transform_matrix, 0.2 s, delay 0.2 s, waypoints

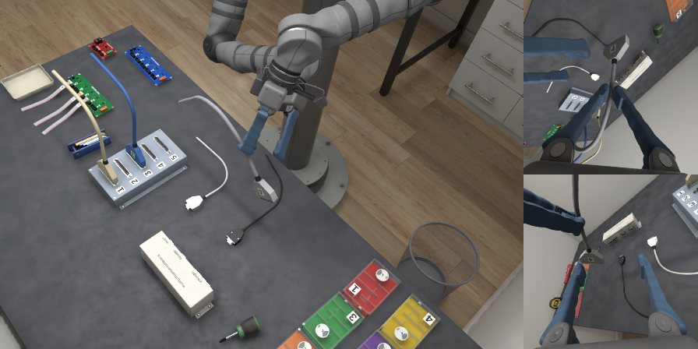R 631 -140 159, 88 -31 -35, -46 -70 -54, 105. L 692 -168 246, 36 -29 -88, 90 -14 41, 8. Camera 1351 -134 1073, -58 0 -82, -11 99 8
right matrix: 0.082 -0.460 0.884 0.631 -0.640 -0.704 -0.307 -0.140 0.764 -0.541 -0.352 0.159; gripper: 0.105
left matrix: 0.243 0.900 0.363 0.692 0.946 -0.137 -0.293 -0.168 -0.214 0.415 -0.884 0.246; gripper: 0.008

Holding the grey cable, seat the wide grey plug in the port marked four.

right matrix: 0.031 -0.430 0.902 0.671 -0.699 -0.655 -0.289 -0.108 0.715 -0.621 -0.321 0.169
left matrix: 0.243 0.899 0.364 0.692 0.946 -0.137 -0.294 -0.168 -0.215 0.416 -0.884 0.246; gripper: 0.000
